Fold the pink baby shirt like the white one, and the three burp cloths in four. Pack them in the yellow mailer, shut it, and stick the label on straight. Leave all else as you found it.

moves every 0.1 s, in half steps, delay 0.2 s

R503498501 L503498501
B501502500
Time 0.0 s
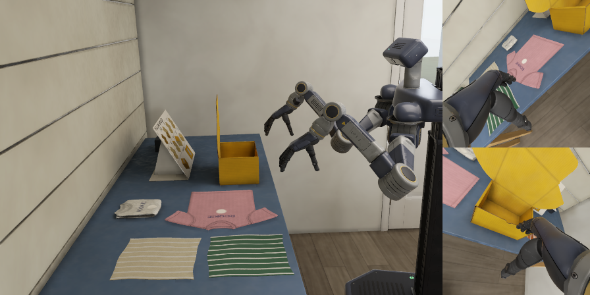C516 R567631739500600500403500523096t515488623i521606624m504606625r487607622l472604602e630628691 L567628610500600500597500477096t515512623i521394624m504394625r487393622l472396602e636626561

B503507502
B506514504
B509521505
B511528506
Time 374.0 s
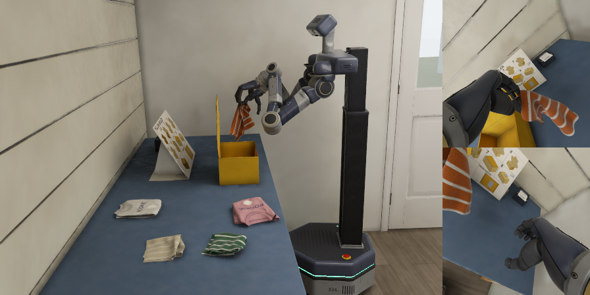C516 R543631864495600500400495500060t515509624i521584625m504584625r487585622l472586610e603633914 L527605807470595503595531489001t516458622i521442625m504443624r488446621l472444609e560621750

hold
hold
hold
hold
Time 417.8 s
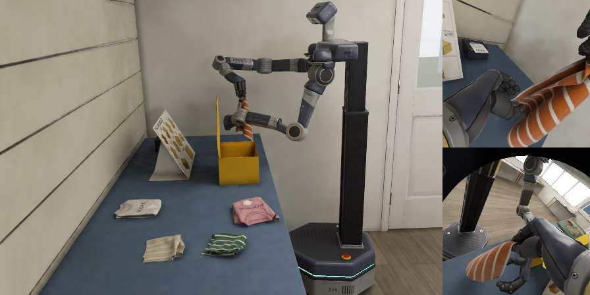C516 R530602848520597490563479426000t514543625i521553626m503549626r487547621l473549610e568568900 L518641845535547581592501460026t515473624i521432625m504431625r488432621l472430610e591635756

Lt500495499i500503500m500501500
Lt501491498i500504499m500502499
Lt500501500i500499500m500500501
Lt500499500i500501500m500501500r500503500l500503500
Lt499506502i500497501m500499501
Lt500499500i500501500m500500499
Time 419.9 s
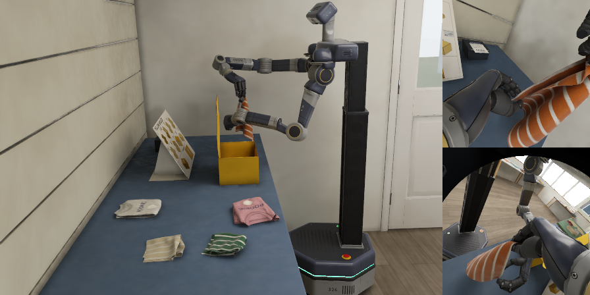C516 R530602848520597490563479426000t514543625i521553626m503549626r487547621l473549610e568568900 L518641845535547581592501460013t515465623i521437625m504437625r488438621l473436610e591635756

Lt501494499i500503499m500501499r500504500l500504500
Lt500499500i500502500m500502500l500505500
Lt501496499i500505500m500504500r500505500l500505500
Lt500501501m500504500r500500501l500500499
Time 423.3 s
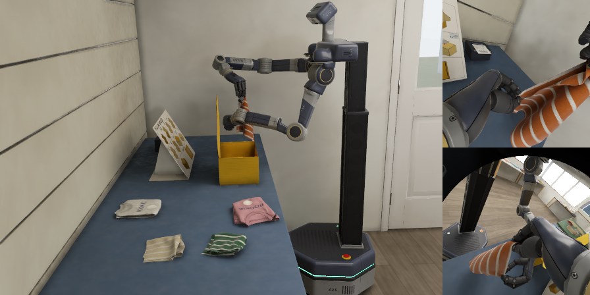C516 R530602848520598490563480425000t514543625i521553626m503549626r487547621l473549610e569569902 L517640842535548581592501460000t515456622i521444624m504443624r488447622l473444609e591635755

R498498513503530503500 L497492486485496505500e489492487
R498498513504530505500 L497492486487494505500
R498498511502530506500e521496537 L497492484487494505500
R496498514501530504500 L497492484485496505500
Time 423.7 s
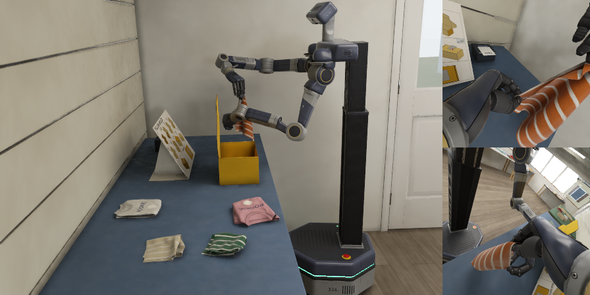C516 R529602851515598489545483412000t514543625i521553626m503549626r487547621l473549610e574570911 L516639839530557576593500463000t515456622i521444624m504443624r488447622l473444609e590634753

R496498514503530503500 L497492486485496505500
R496498512503530503500 L498490488485494505500
R498498511503530503500 L497490486485494505500
R496500514504530505500 L497490486487496505500
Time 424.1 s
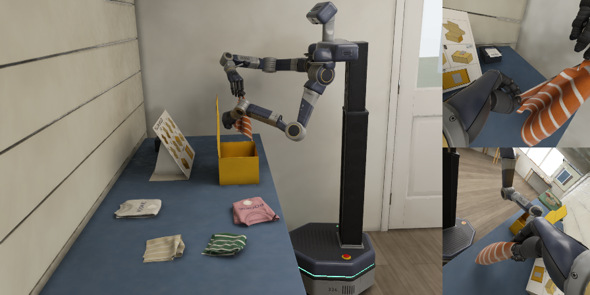C516 R527602853510599488526486405000t514543625i521553626m503549626r487547621l473549610e578569917 L514638836526565571594500467000t515456622i522444624m504443625r488447622l473444609e589633752

R496500512504530505500e529494530 L499490485487496505500
R496500512503530503500e526494525 L499490485485496505500
R496500512503530503500e525496523 L497488486485496505500
R496502512504530505500e527494524 L497488486485494505500
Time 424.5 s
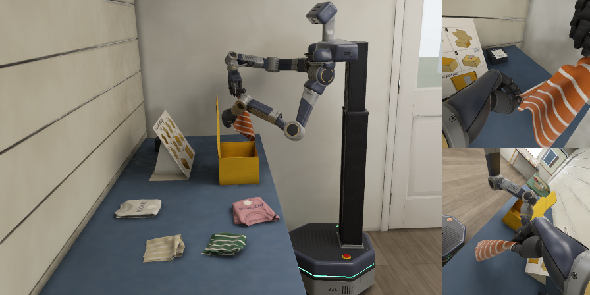C516 R525603856504599489501489401000t514543625i521553627m503549626r487547621l473549610e586569925 L513636832520574564596500471000t515456622i522444624m504443625r488447622l473444609e587632751

R496504512504530505500e524492521 L500490487485494505500
R495502510503530503500 L500488487487496505500
R493502511503530503500 L498486488487496505500
R493504511503530503500 L498486488485496505500
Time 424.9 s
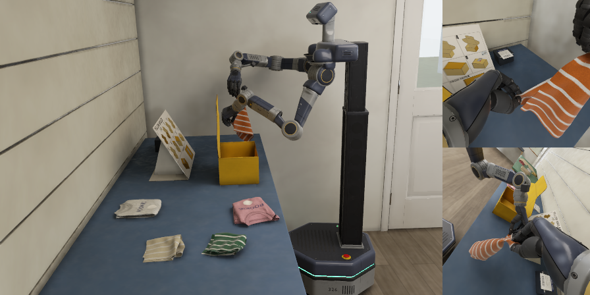C516 R524603859500600491482491402000t514543625i521554627m503549626r487547621l473549610e590568929 L512634830515581557597500475000t515456622i522444624m504443625r488447622l473444609e585631750

R493506511504530505500 L500486487485496505500
R493506511504530505500e519480512 L501486489485494505500
R495506510503530503500 L501486489487494505500
R495506510503530503500 L501484489487496505500
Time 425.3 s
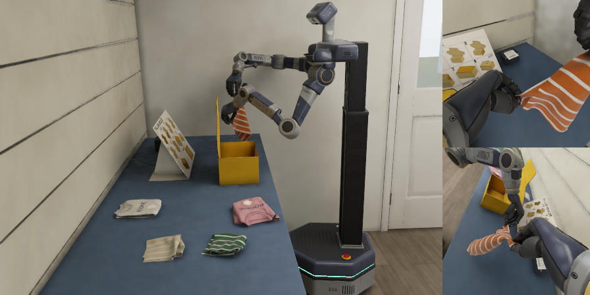C516 R521605861495600494458492410000t514543625i521554627m503549626r487547621l473549610e596565933 L512631827509588547598501478000t515456622i522444625m504443625r488447622l473444609e581628750

R492508509506530504500 L501484489485496505500
R490508508506530504500 L499484490485496505500
R492506507504530505500 L499484492487496505500
R494508506503530503500e503464497 L501484491487494505500
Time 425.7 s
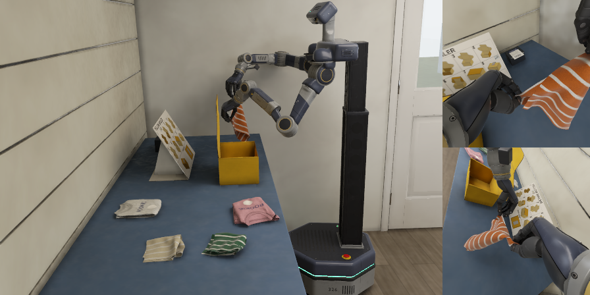C516 R519607864491600499438493422000t514543625i521554627m503549626r487547621l473549610e599560935 L511628824504593538598503482000t515456622i522444625m504443625r488447622l473444609e577625750

R494508506503530503500e500462494 L501482491485494505500
R491508505504530505500e496480493 L501482491485496505500
R491508505504530505500e489496491 L502482493485496505500
R491510503503530503500e486494490 L500482494485494505500
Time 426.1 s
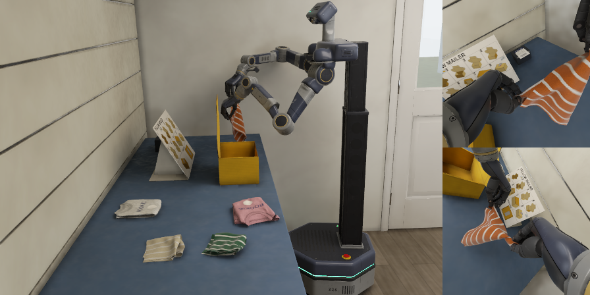C516 R517609865489599503422493438000t514543625i521554627m503549626r487547621l473549610e599554934 L510624822500596527599505485000t515456622i522444625m504443625r488447622l473444609e572621751

R492512503503532503500 L500482494487496505500
R492512503505532502500 L502482493487496505500e477476501
R492508503503530503500 L502482495487496505500
R492510501504530505500 L501482496485494505500
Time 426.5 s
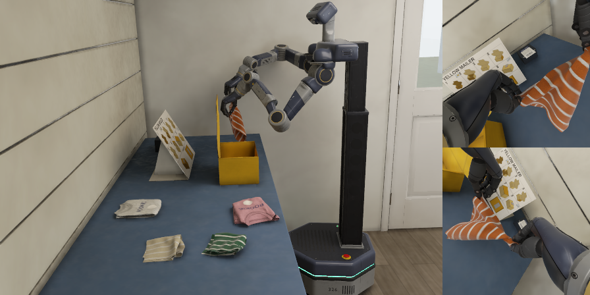C516 R515612867488599508410492457000t515543625i521554627m503550626r487547621l473549610e596551931 L510621821495598517599507488000t515456622i522444625m504443625r488447622l473444609e568617751

R492512501504530505500 L501480497485494505500
R490512501503530503500 L501480497485496505500
R490510501503528503500e470500474 L501482497487496505500
R496506499503518503500
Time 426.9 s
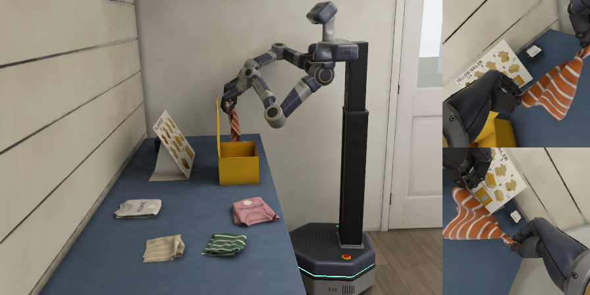C516 R512614867487598513403491476000t515543625i521554627m503549626r487547621l473549610e592550928 L510617820492599507599509491000t515456622i522444625m504443625r488447622l473444609e564613753

hold
L504496499
hold
hold
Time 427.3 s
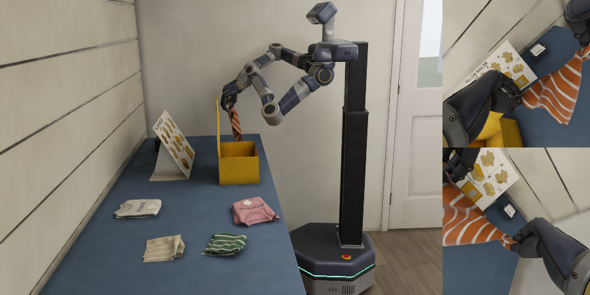C516 R511615867487598517401489489000t515543625i521554627m503549626r487547621l473549610e589550925 L509615819490599501599510492000t515456622i522444625m504443625r488447622l473444609e562611755

L502500499
hold
hold
hold
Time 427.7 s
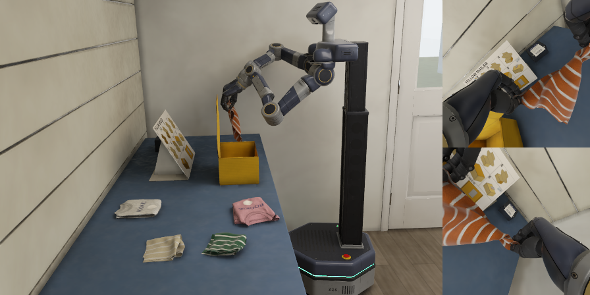C516 R511615868487598517401489489000t515543625i521554627m503549626r487547621l473549610e589550925 L510615820490599501599511492000t515456622i522444625m504443625r488447622l473444609e562611755

hold
L503498497
hold
hold
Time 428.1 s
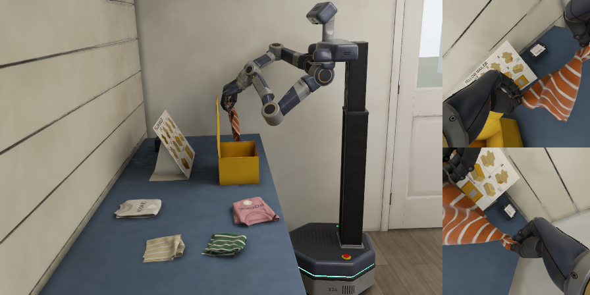C516 R511615867487598517401489489000t515543625i521554627m503549626r487547621l473549610e589550925 L510615820490599501599511492000t515456622i522444625m504443625r488447622l473444609e562611755

hold
hold
hold
hold
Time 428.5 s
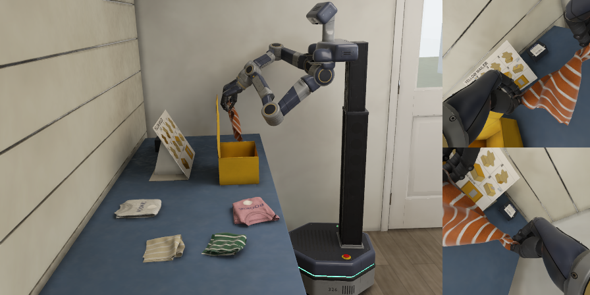C516 R511615867487598516401489489000t515543625i521554627m503549626r487547621l473549610e589550925 L510615819490599501599511492000t515456622i522444625m504443625r488447622l473444609e562611754

hold
hold
hold
hold
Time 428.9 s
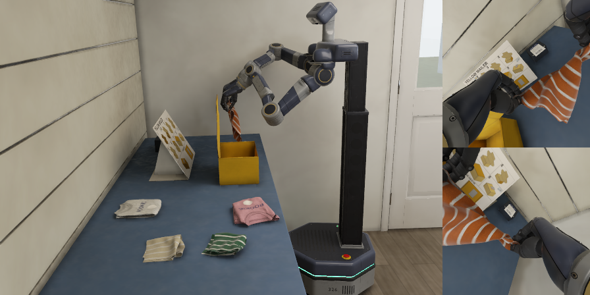C516 R511615867487598517401489489000t515543625i521554627m503549626r487547621l473549610e589550925 L510615819490599501599511492000t515456622i522444625m504443625r488447622l473444609e562611755

hold
hold
hold
hold
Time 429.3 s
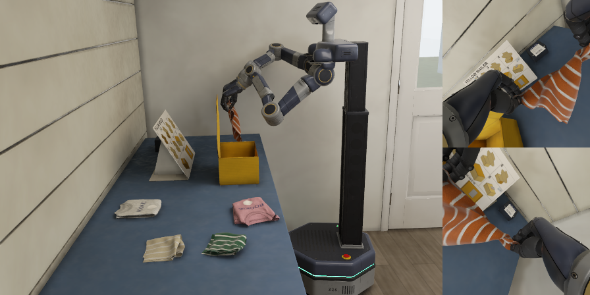C516 R511615867487598517401489489000t515543625i521554627m503549626r487547621l473549610e589550925 L510615819490599501599511492000t515456622i522444625m504443625r488447622l473444609e562611755

R503498501 L503498501 B500501500
R502498506 L502498506 B500504500
R502498512 L502498512 B499507499
R501498516 L503500514 B499510499
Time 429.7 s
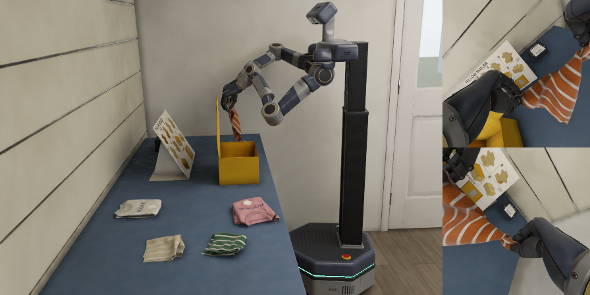C516 R511615868487598516401489489000t515543625i521554627m503549626r487547621l473549610e589550925 L510615820490599501599511492000t515456622i522444625m504443625r488447622l473444609e562610754

R504498518 L504500518 B499512499
R503498520 L505498520 B499513499
R501500523 L503498522 B499513499
R503500522 L503500520 B499512500
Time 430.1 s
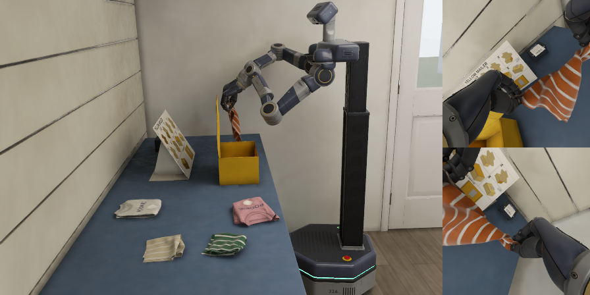C516 R511615868488598517401489489000t515543625i521554627m503549626r487547621l473549610e591551923 L510615820490599501599510492000t515456622i522444625m504443625r488447622l473444609e560610754

R504498518e511494507 L504500518 B499510500
R503498514 L503498514499498503500 B499508499
B500505499
L503498501500500500500
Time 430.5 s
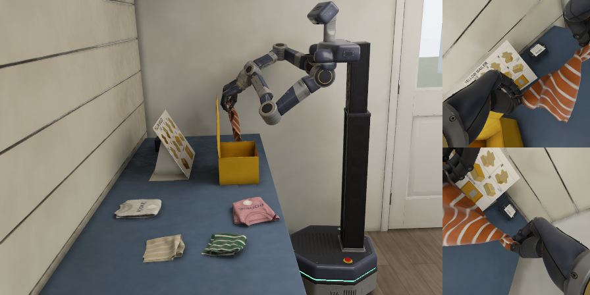C516 R511615867487598517401489489000t515543625i521554627m503549626r487547621l473549610e595550920 L510615819489599501599511492000t515456622i522444625m504443625r488447622l473444609e559608752

hold
hold
R503498501
R504498499500498500500
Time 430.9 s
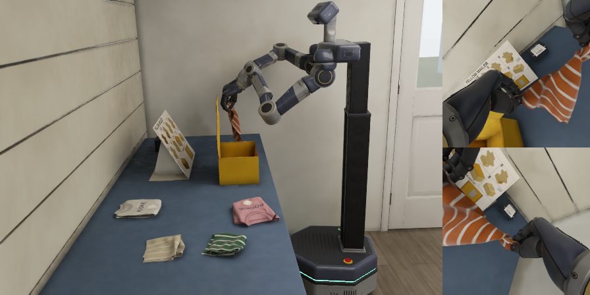C516 R511615867488598517401489489000t515543625i521554627m503549626r487547621l473549610e595550920 L509615819489599501599511492000t515456622i522444625m504443625r488447622l473444609e558608752

hold
hold
hold
hold
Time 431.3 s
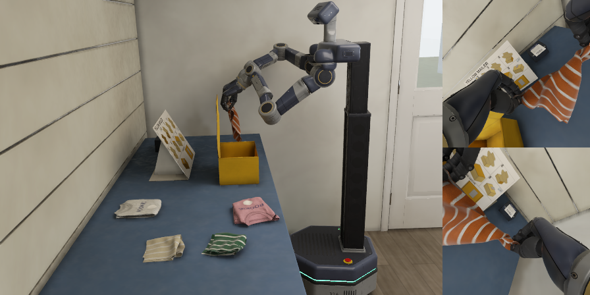C516 R511615867487598516401489489000t515543625i521554627m503549626r487547621l473549610e595550920 L510615819489599501599511492000t515456622i522444625m504443625r488447622l473444609e558608752

R502496499497494499500 L501490504496500501500
R503494501497486499500e513518514 L501478510491498503500
R503492501496484499500e514528516 L503474514489498504500
R503492503496484499500e513526514 L501476515489498506500
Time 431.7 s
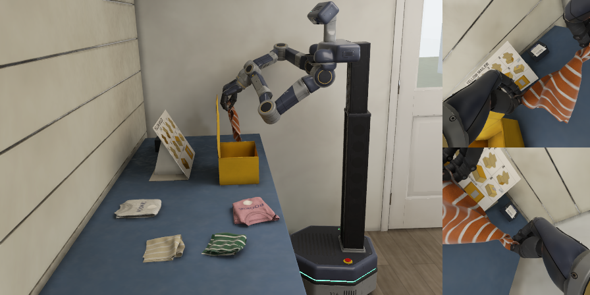C516 R511615867487598515402490484000t515543625i521554627m503549626r487547621l473549610e597552921 L509613820488599497599512492000t515456622i522444625m504443624r488447622l473444609e557606754

R503492501496484499500 L500476513489498506500
R503492501496484499500 L501474510489498504500
R502494499495484498500 L501474510491500503500
R502494499495484498500 L501476510491500505500
